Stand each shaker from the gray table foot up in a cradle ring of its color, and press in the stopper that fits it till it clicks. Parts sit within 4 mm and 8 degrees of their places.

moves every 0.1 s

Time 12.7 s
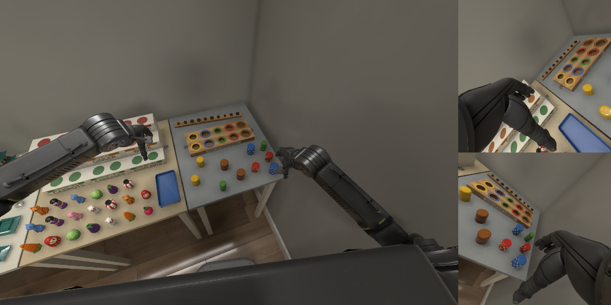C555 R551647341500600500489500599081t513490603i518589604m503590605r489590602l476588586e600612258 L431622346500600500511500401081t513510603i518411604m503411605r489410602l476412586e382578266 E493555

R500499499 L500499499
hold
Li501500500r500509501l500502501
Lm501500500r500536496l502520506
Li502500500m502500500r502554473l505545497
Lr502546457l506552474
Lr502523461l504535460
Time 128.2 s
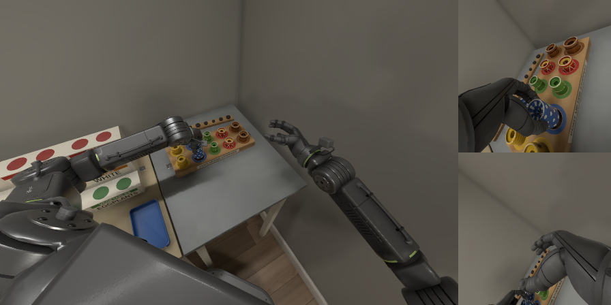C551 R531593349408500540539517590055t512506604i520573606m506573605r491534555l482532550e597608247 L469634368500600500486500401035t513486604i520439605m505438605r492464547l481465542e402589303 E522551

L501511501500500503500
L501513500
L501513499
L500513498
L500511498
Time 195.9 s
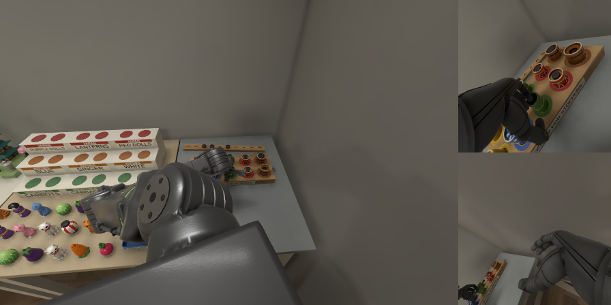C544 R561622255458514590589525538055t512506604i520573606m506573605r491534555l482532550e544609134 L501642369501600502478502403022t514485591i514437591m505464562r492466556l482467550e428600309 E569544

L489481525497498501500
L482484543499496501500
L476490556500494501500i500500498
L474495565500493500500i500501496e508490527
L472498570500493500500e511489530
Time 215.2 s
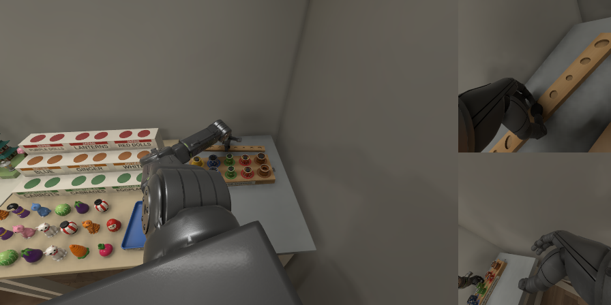C545 R561622255458514590589525538055t512506604i520573606m506573605r491534555l482532550e544609133 L499655422500600500485500401011t514478591i515445592m506464562r492466556l482467550e452597339 E569544

Lt500497500i499500500
Lt500500499i500502499
Lt500498498i501505498m500500499r500500499l500500499
L500496499t500498498m500500497r500500497l500500498
L500491498t500496499i501506498
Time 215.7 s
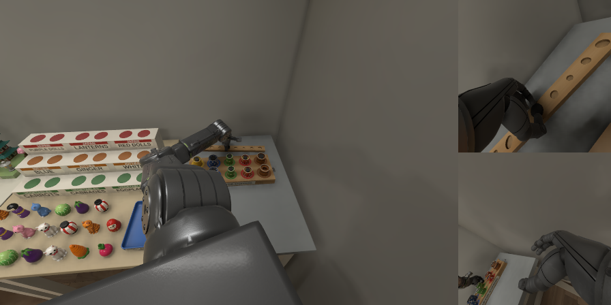C545 R561622255458514590589525538055t512506604i520573606m506573605r491534555l482532550e544609133 L499654422500600500485500401010t514478590i515446592m506463561r492466554l482467549e452597339 E569544

L503478496500502499500m500500497l501500498
L507464491499504499500t500495498i501507497m500500497r500500498l501500498
L515453482497507499500t500494497i501507497r500500498e486483502
L524450471495509499500t500493497i501508497m500500497r500500498l500500498e487483502
L536461458494511498500e491489501
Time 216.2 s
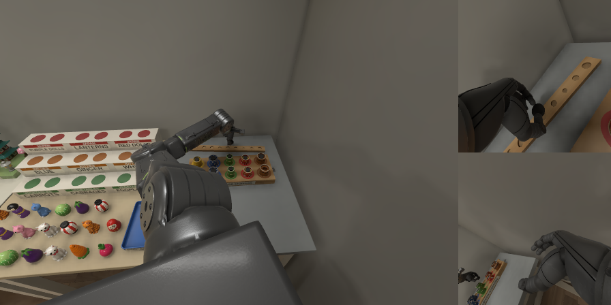C545 R561622255458514590589525538055t512506604i520573606m506573605r491534555l482532550e544609133 L504639416501600497477497403010t514477591i515446592m506463557r492466551l482467546e448593339 E569544

L545476448494512498500m500500497r500500498l500500498e496497500
L551489442494512498500e501501500
L553495440494512498500e505501503
L552497440494511498500t501493497m500499498r500499498l500499498e506490510
L550498442494511498500e508486514
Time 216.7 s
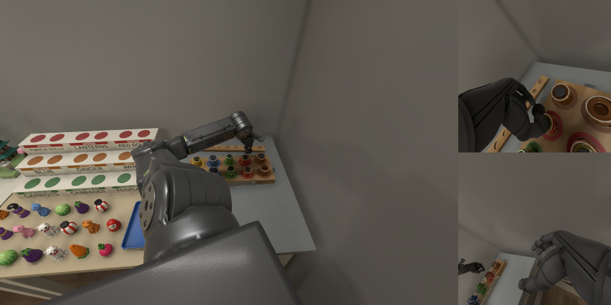C545 R561622255458514590589525538055t512506604i520573606m506573605r491534555l482532550e544609133 L525635393502599489462491408010t514477591i515447592m506463553r492466549l482466544e448591340 E569544

L544498448494510498500e511487515
L537499456495508498500e512486515
L527503468496506498500r500499499l500499499e510484514
L517507479e507486511
L509507488498502499500
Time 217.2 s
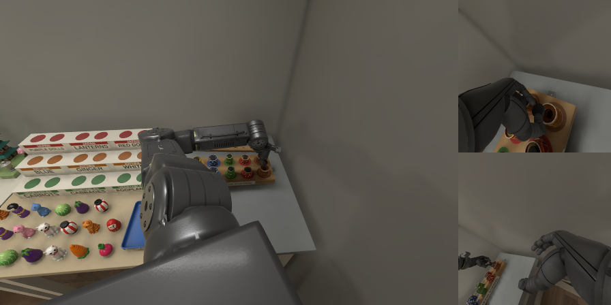C545 R561622255458514590589525538055t512506604i520573606m506573605r491534555l482532550e543609134 L537636379502599484453487413010t514477591i515447592m506462553r492465547l482465542e451585346 E569544

hold
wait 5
L499499499
hold
hold
L498504499497499492500
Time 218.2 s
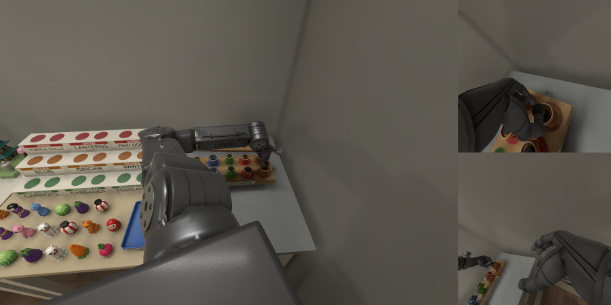C545 R561621255458514590589525538055t512506604i520573606m506573605r491534555l482532550e544609133 L538636378503598483452486413010t514477591i515447592m506462553r492465547l482465542e452584347 E569544

L497509500494498486500
L496512500494497486500
L497511500
L499508500
L500506501500500499500
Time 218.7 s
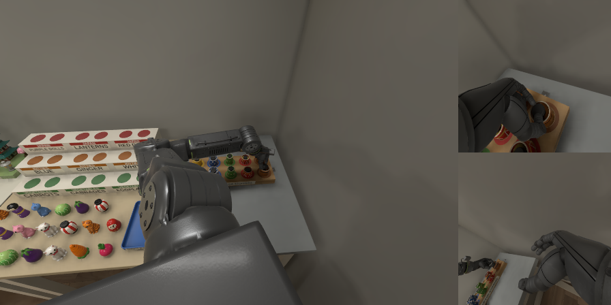C545 R561621255458514590589525538055t512506604i520573606m506573605r491534555l482532550e544609133 L538641378517596477453487413010t514477591i515447592m506462553r492465547l482465542e448590341 E569544

L500504502
L499504502
L499504500
L499503499
L500502498
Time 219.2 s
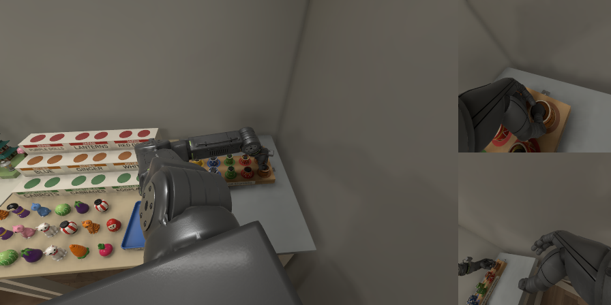C545 R561621255458514590589525538055t512506604i520573606m506573605r491534555l482532550e544609133 L538643378517596477453487413010t514477591i515447592m506462553r492465547l482465542e449591341 E569544

hold
hold
hold
L500499498505500501500t499495498i501507497
L500499497509500502500t500498499i501502499
L500499497510500503500t500501500i500499500
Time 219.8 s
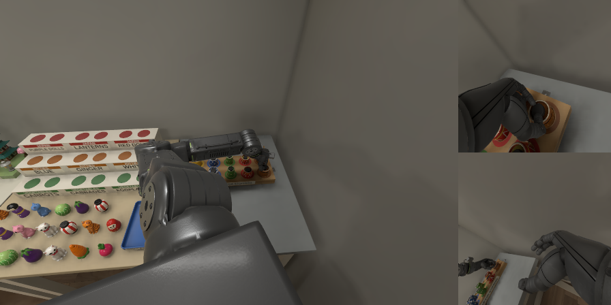C545 R561621255458514590589525538055t512506604i520573606m506573605r491534555l482532550e544609133 L538643378515597483453492412010t514477591i515447592m506462553r492465547l482465542e449591341 E569544

L500499497509500503500t500502500i500498500
L500498498t500503500i499498500
Lt500505500i499493500m500501503r500500501l500501502
L499496497503500502500i499494499m500501506r500501503
L498495494504500504500t500502499m500502506l501502505
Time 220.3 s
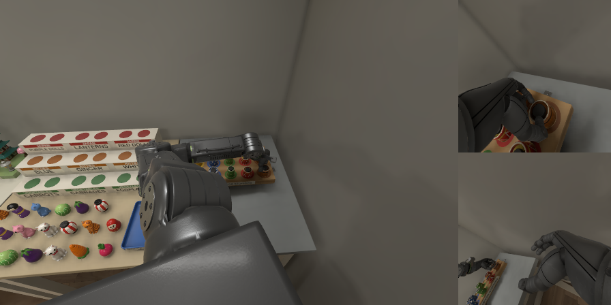C545 R561621255458514590589525538055t512506604i520573606m506573605r491534555l482532550e544609133 L538642378512599490453497412018t514482591i514440592m506464557r492465549l481466544e449592340 E569544

L496495488507500508500m500500505r500501506l500501503
L493497484508500509500m500500504
L493500484508500509500l500500501
L494503488506501507500l501500501
L497510492m499500501r500500502
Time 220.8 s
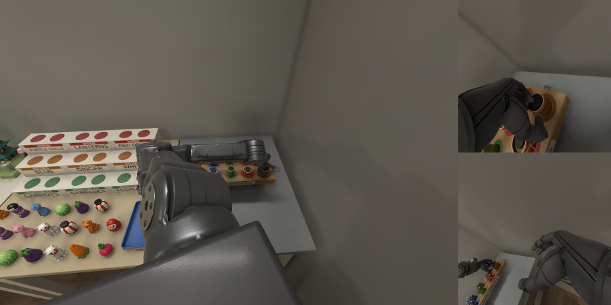C545 R561621255458514590589525538055t512506604i520573606m506573605r491534555l482532550e544609134 L535642373501600500453500412018t514482590i514439591m506464561r492466554l482467547e449592341 E569544

L499515496l500500501e503502500
L500520498l500500501e503505499
L499523499l500500501e503506498
L498522498i500499503l500500501
L499518498i499499506l500500502
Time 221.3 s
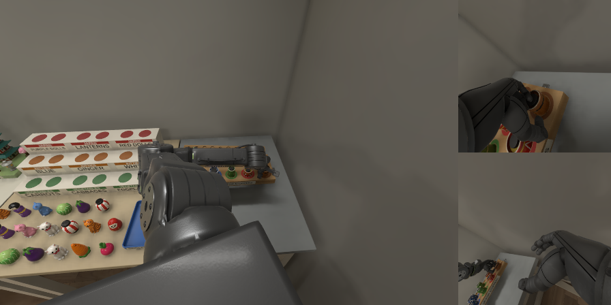C544 R561621255458514590589525538055t512506604i520573606m506573605r491534555l482532550e544609135 L536645374502600503453504412018t514482590i515439586m505464562r492466556l482467549e450593342 E569544

L499504498i499499508
L498489499i499499509
L496472500i499499509
L492457501500500501500
L478447504505500498500i500500501
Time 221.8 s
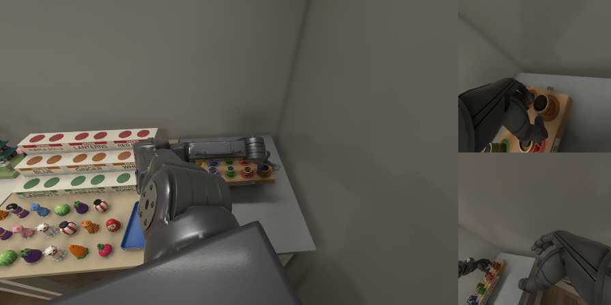C545 R561621255458514590589525538055t512506604i520573606m506573605r491534555l482532550e543609133 L534636373501600502453502412019t514482590i513438596m505464562r492466556l482467550e447590340 E569544

L463447506510500495500i500501497
L450453510513500493500
L446458512514500493500i500501497e456510445
L450466512513499494500e466514446
L459474510511499495500e478516453
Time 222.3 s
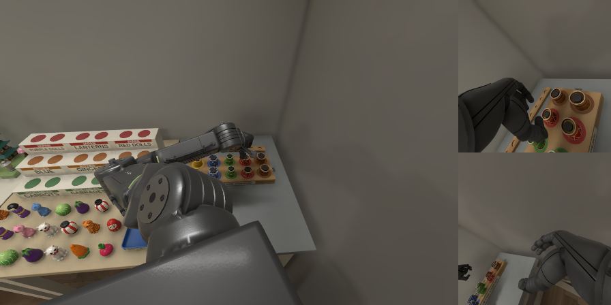C545 R561622255458514590589525538055t512506604i520573606m506573605r491534555l482532550e544609134 L516618378511598518454521414018t514482590i514440592m505464562r492466556l482467550e432592324 E569544

L473484506508499497500e488514467
hold
L495497501502500500500
hold
hold
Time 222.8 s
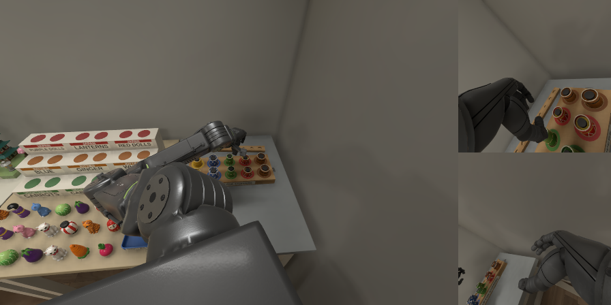C545 R561622255458514590589525538055t512506604i520573606m506573605r491534555l482532550e544609134 L511615380512597523454526415018t514482590i514440592m505464562r492466556l482467550e429596316 E569544

hold
hold
hold
L501500499
hold
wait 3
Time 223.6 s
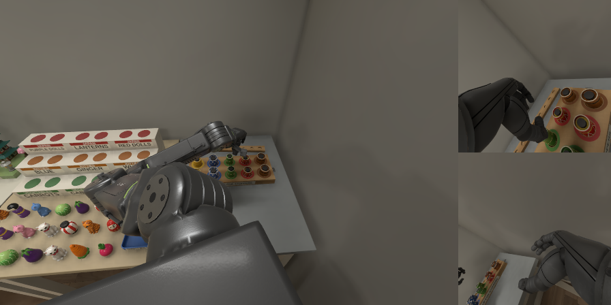C545 R561622255458514590589525538055t512506604i520573606m506573605r491534555l482532550e544609134 L511616379512597523454526415018t514482590i514440592m505464562r492466556l482467550e429596316 E569544

hold
hold
hold
hold
hold
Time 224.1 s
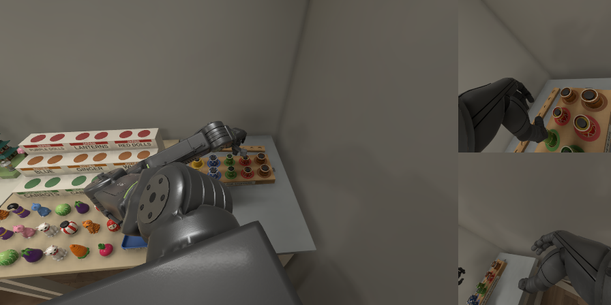C545 R561622255458514590589525538055t512506604i520573606m506573605r491534555l482532550e544609134 L511616379512597523454526415018t514482590i514440592m505464562r492466556l482467550e429596316 E569544

done
